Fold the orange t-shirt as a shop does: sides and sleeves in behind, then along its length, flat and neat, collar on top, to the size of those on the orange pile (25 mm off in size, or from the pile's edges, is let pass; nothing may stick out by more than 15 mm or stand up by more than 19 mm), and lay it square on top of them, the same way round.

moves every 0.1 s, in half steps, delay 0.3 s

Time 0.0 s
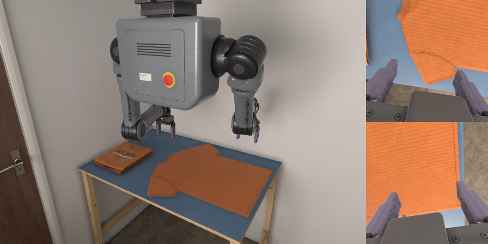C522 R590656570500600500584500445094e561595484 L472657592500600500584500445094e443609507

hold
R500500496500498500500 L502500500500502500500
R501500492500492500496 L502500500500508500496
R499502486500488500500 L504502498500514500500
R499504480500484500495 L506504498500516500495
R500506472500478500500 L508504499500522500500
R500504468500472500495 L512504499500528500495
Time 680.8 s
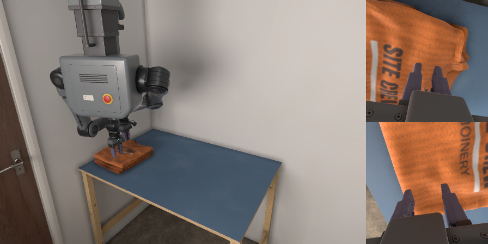C522 R390698610502600503555496584046e457603602 L392698668501600502553498585020e359640583

R522454486504500498500e511454525 L505454507502498500500
R524454485502500496500e507446525 L507454505502496498500
R524454481502500496500e503436525 L507454505
R527454479e503430525 L507452507502498500500
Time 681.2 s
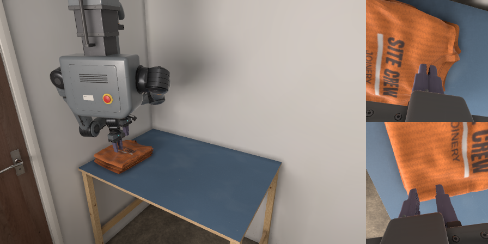C522 R394687608504600507555492583015e460594607 L393687669502600504551496586004e362640583

R531454479502500498500e505426523 L507452507502498500500
R531458479502500496500e502434516 L507458505502496498500
R526464483502498496500e497446510 L507464505
R518472486e501454508 L504472504
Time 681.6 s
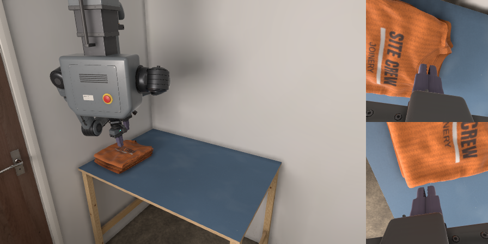C522 R399677603506599510554489583004e461579613 L394677670502600505549494587004e366639584

R513480489e500468504 L504480504
R509490495e502482502
R502498498500500500500e500496500 L500498500
hold
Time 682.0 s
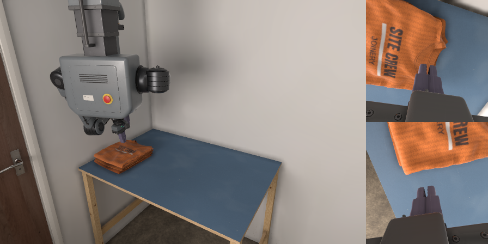C522 R405670600507599512554486583004e461569615 L396669671503600506547493588004e368638586

hold
R505500507 L497500494
R513500514 L491500487
R521500525 L486502478
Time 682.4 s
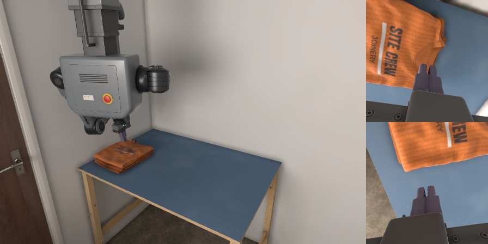C522 R405669599507599512554486583004e461568615 L396669672503600506547493588004e368638586

R528500533498502502500 L481502470
R530500536 L480500467
R530500536498500502500 L480500467500498500500
R530500536496500502500 L478500467
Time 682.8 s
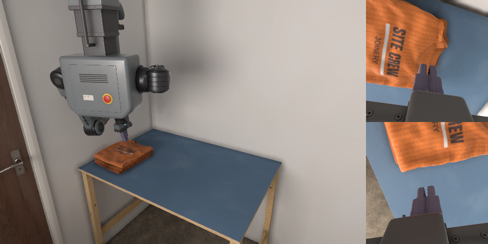C522 R409669604507599512554486583004e467567615 L393669668503600506547493588004e367639581

R530500536 L479500469
R530498536498500502500 L479500469
R530498536498500502500 L480502467e504506468
R530500536498500502500 L480502467
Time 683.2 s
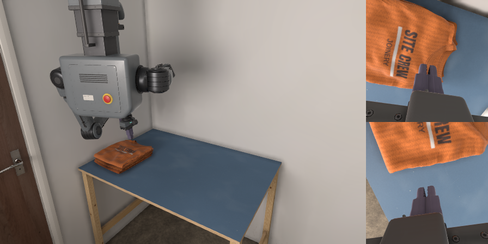C522 R416669611506599509555489583004e476566615 L389668661503600506546493588004e366641574

R528500533498500502500e527486497 L481500470
R521500527e518486498 L483500476
R516500518e514496498 L488500484
R507500509 L495500491
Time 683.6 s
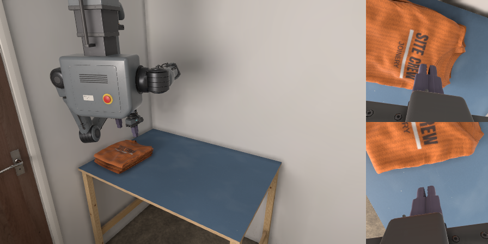C522 R422669619505600507555492583004e484564614 L384669653503600506547493588004e366642566

hold
hold
hold
R507500509498500500500 L496500496
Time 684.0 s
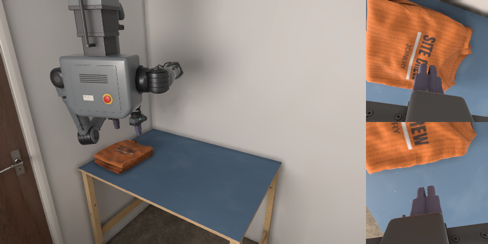C522 R425669623504600507555492583004e485563614 L382669650503600506547493588004e366643564

R512500517 L491500487
R521498531 L484500478
R526500539 L481500472
R529500546 L479500469
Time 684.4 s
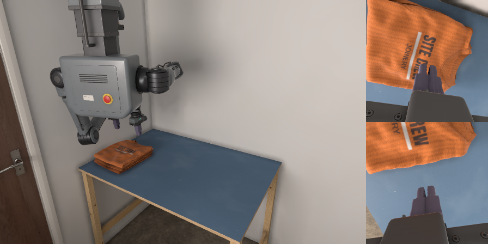C522 R426669624504600506555493583004e486563614 L381669650503600506547493588004e366643562

R529500544 L479500469e482502468
R531500544 L480500467e480502467
R529500546 L478502467
R529500546 L479502469500502500500
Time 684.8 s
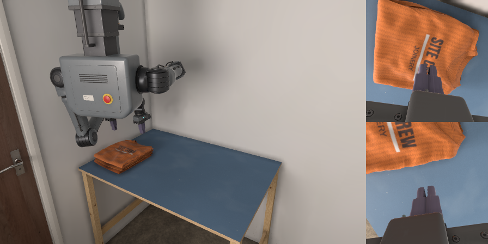C522 R431669633504600506555493583004e490562613 L377669643503600506546493588004e364643555

R529500544e504490500 L479500469
R531498544500500500500 L480500467e490496467
R527498543 L479500469e480494467
R522500533 L484500478e485494476
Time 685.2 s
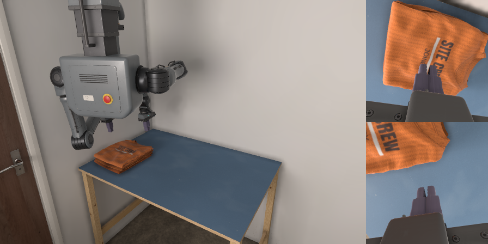C522 R438669643504600506555493583004e492561613 L373669636503600507547493588004e363643547

R514502522 L490500485e494498485
R507500511 L495500491e499498494
hold
hold
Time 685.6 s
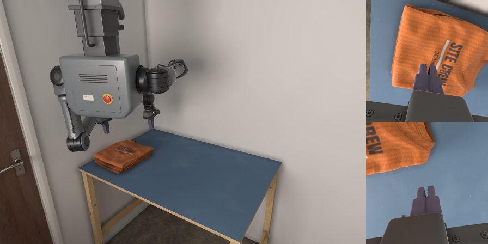C522 R444669651504600505555493583004e493560613 L369669631503600506547493588004e360642541

R500500500
L502500500498500500518
L508504503
L515510508
L523516513
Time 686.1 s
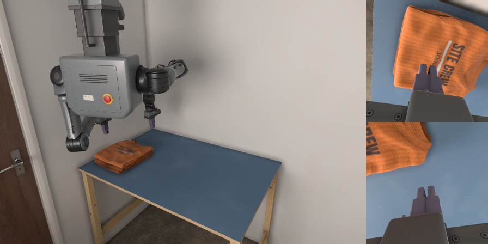C522 R444669652504600506555493583004e493560613 L368669630503600506547493588004e360642541

L532522516500502502500
L538528518
L542534521498502500500
L542538519498502500500
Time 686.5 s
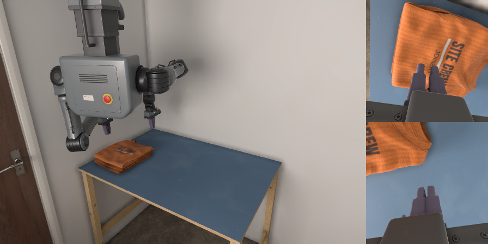C522 R444669652504600506555493583004e493560613 L372671632503600505547494588022e358643544

L540538517
L536538516500504500500
L535540514498504500500
L531540512
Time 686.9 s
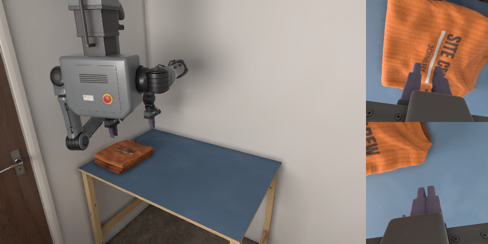C522 R444668652504600506555493583004e493560613 L382679636502600504549496587022e355644550

L529540511500502500500
L525540509500502500500
L521538508498502500500
L519538506498502502500
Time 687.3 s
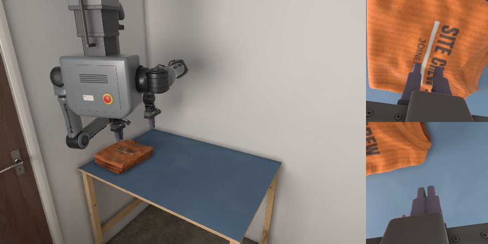C522 R444669652504600506555493583004e493560613 L389688639502600503551497586022e354644555

L517538506498502502500
L514540504
L512538503500502500500
L508538503500504500500
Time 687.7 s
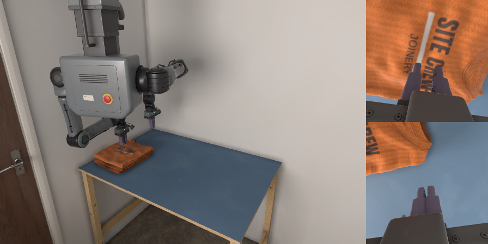C522 R444669652504600506555493583004e493560613 L394697641501600501552499585022e353644560

L506536503498504500500
L506530501
L504522500
L500518500
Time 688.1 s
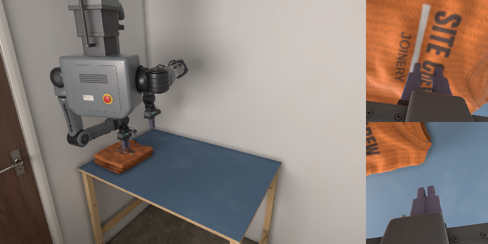C522 R444669652504600506555493583004e493560613 L396706642500600500554500584022e353644563

L500512500
L500506500
hold
L500496500
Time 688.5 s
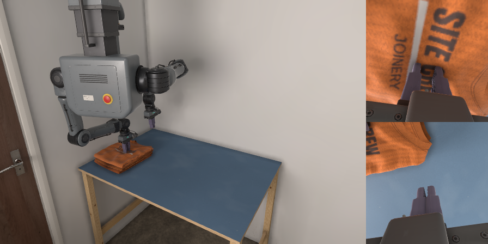C522 R444669652504600506555493583004e493560613 L397711642500600500554500584022e352644564

L500490500
L500482500
L500474502502500500500
L499468506502498498500
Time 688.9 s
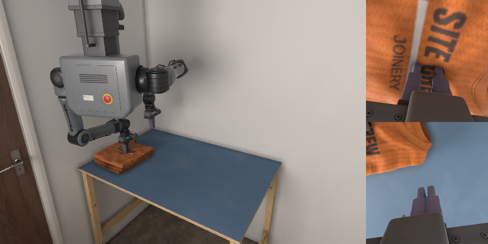C522 R444669652504600506555493583004e493560613 L397710642500600500554500584022e352644564

L499464508502498498500
L501460512504498498500
L500460514504498498540
L500460518502498498540
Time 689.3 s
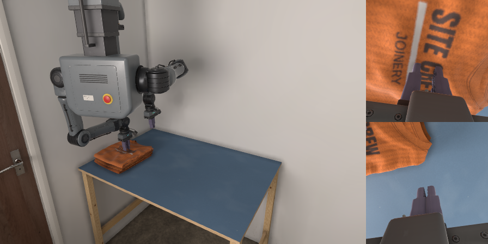C522 R444669652504600506555493583004e493560613 L396704643501600501554498584022e353644563

L500460520502498498540
L499462524502498498540
L497464526502496498540
L499462530504496498540
